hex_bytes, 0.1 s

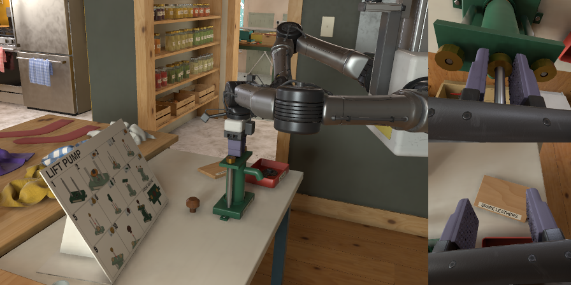R 117 404 1435, -73 62 29, 37 0 93, 57. L 80 435 1164, 0 100 0, 38 0 93, 27. Base. Camera 617, 1 33 94, 100 -3 0

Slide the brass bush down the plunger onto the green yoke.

8008008008008008006387FF7FF81B800800800FEF800800800
